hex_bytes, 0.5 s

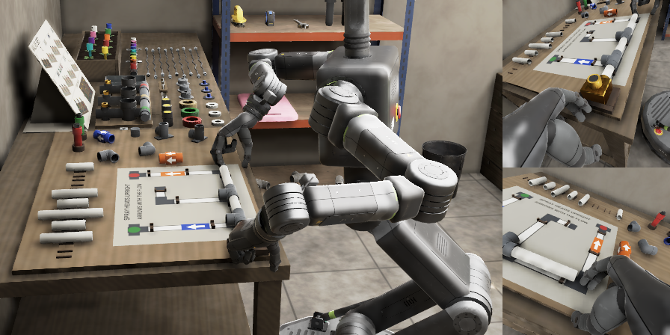R -29 680 1668, 5 94 -34, -99 0 -16, 42, tips 15 18 124, 24 75 125, 6 76 125, -10 40 66, -22 39 60. L 35 685 1174, 20 94 28, 81 0 -59, 49, tips 15 -17 124, 26 -85 126, 7 -77 125, -10 -40 66, -21 -39 60. Base. Camera 1571, 1 38 92, 100 -2 0

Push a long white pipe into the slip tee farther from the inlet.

8038067CD8008008009188008008008008008008077F27F98008008008008008008118017D18008008005AE7FD88E7FE7F37D87F87FF76D7FF800800800800800800800800800
